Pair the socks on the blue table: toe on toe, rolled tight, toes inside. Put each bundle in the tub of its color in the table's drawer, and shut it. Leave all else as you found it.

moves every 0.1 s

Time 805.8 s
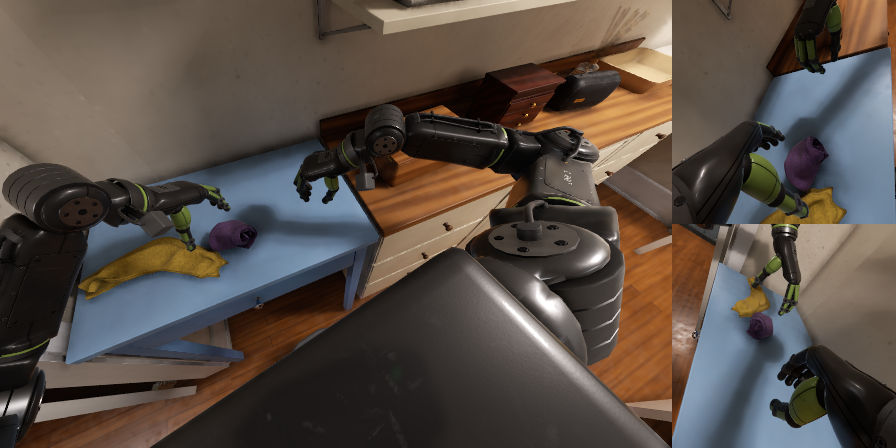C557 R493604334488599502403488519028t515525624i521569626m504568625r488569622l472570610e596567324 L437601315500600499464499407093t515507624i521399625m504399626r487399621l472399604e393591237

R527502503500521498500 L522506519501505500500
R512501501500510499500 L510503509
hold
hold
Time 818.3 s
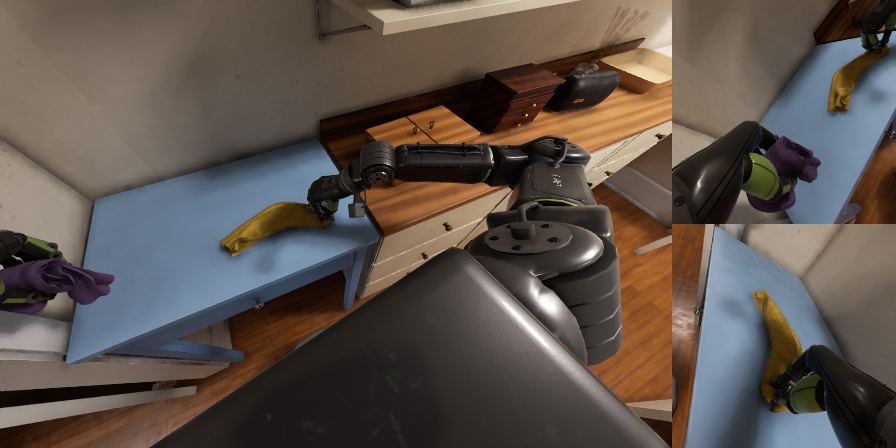C557 R496622335496600501403496523000t516537626i522552626m504552626r488547622l472549609e597570323 L397583278500600500498500400015t515472624i521442626m504441625r488447622l472446609e380575192

hold
hold
hold
hold
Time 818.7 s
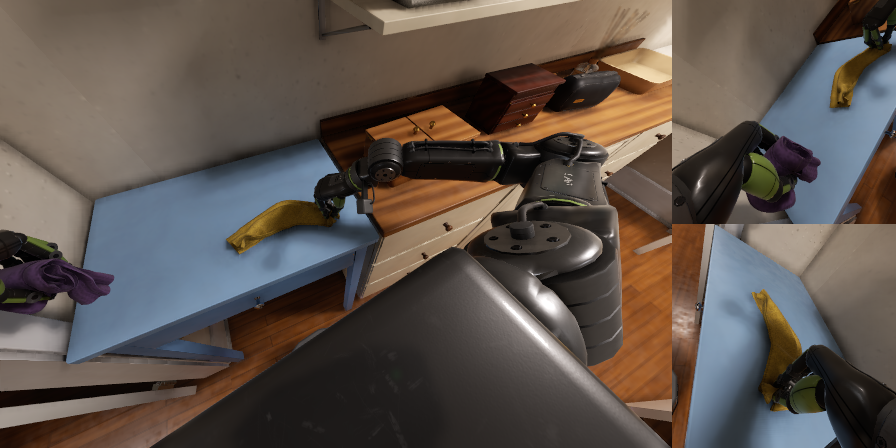C557 R498622335496600500403496523000t516537626i522552626m504552626r488547622l472549609e599568322 L397583277500600500498500400015t515472624i521442626m504441625r488447622l472446609e380575192

hold
hold
R494492501500498498500
R487483502499497494500
R480483503497498488500
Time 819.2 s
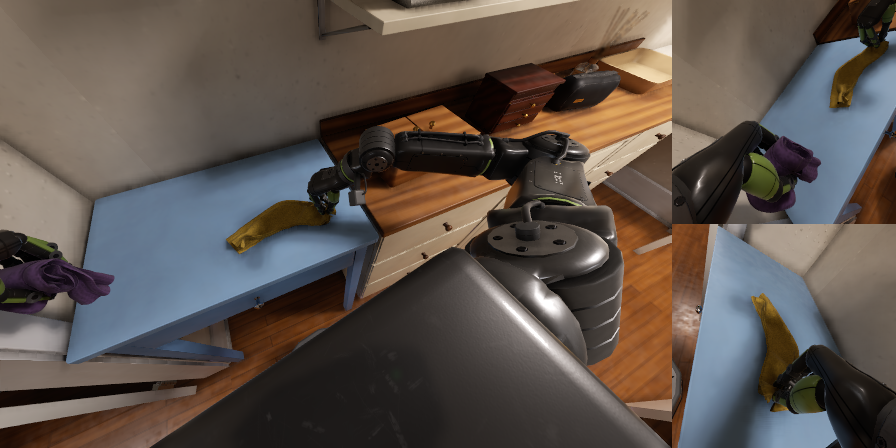C557 R496618336501600500402501520000t516537626i522552626m504552626r488547622l472549609e595570325 L397583278500600500498500400015t515472624i521442626m504441625r488447622l472446609e380575192

R477489504495500482500e448509531
R475494504495500478500
R474499504495500477500
R473506504495500477500
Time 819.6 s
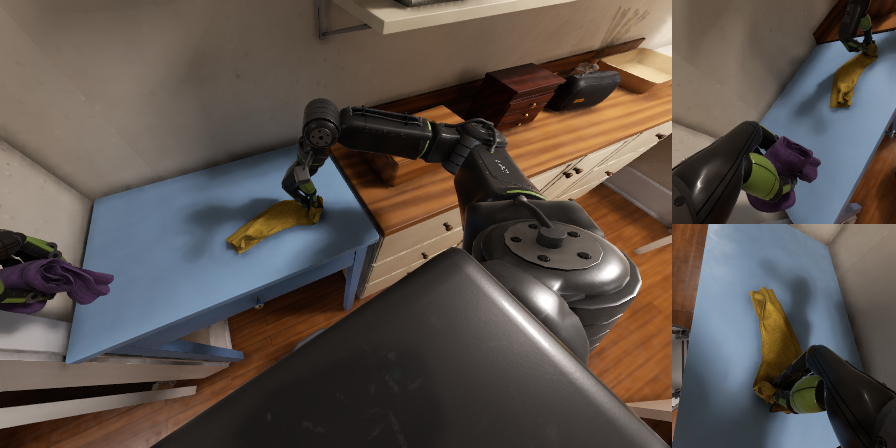C557 R485615338535593492409536518000t516538626i522552626m504551626r488547622l472549609e569572338 L397583277500600500498500400015t515472624i521442626m504441625r488447622l472446609e380575192

R473513504496500478500
R473518504496499478500
R476520504496499480500
R486513502498500488500
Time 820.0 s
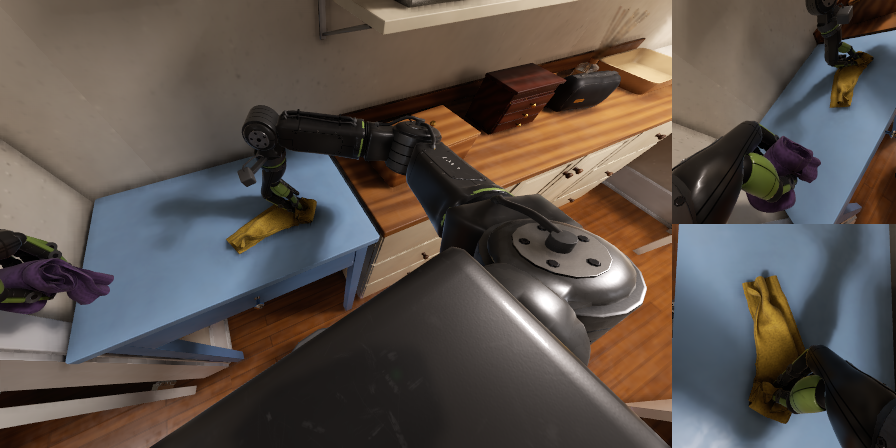C557 R476620340561578487423562515000t516538626i522552626m504551626r488547622l472549609e540573340 L397583277500600500498500400015t515472624i521442626m504441625r488447622l472446609e380575192

hold
hold
hold
hold
hold
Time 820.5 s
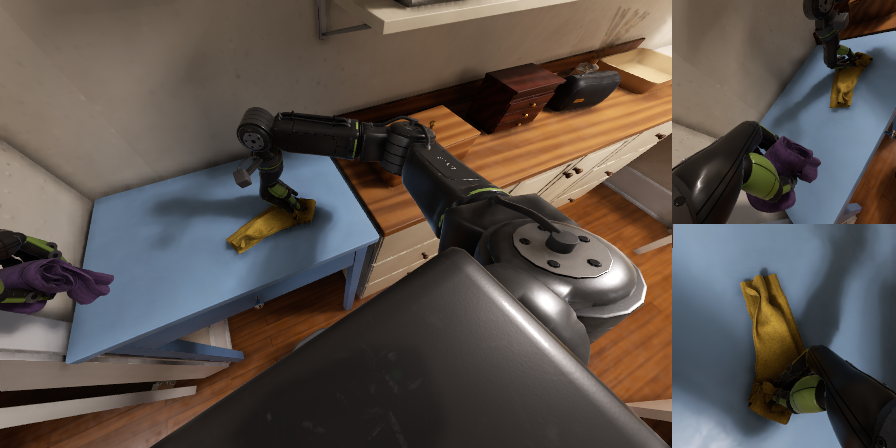C557 R475621340563576487425564515000t516538626i523552626m504551626r488547622l472549609e538573340 L397583278500600500498500400015t515472624i521442626m504441625r488447622l472446609e380575192

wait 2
R500501500
R499502500501500502500t501519493i498491496m500497498r500503500l499502501
R499501500501500504500t500506497i499504500m500506499r500507499l498508501
R500500500502500508500t499492498i499513500m500515500r499517500l499518501
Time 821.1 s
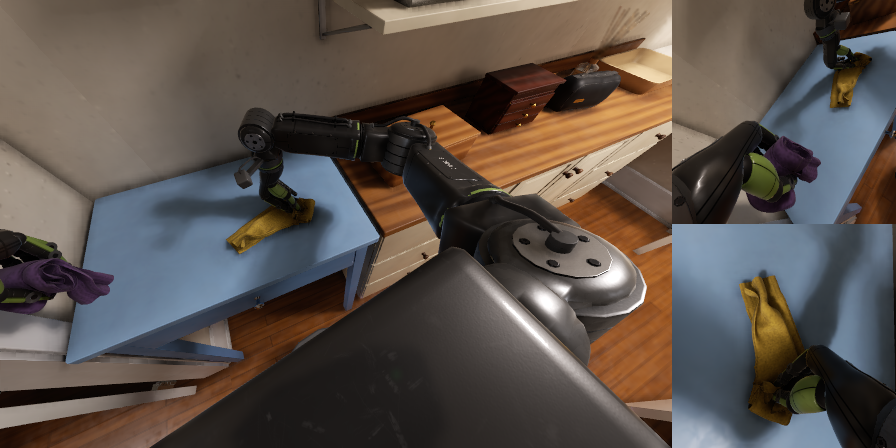C557 R474621340561578488423562515000t516538625i522554626m504553625r488549622l471552610e539573340 L397583277500600500498500400015t515472624i521442626m504441625r488447622l472446609e380575192

R500499500503500513500t499487499i499512499m500515500r500519500l501520500
R499497500503500518500t500485499i499514498m500514500r500513500l502513499
R499497501504500521500t500490500i499511499m500510500r500507500
R497496501505500524500t500497500i500505500m500507500
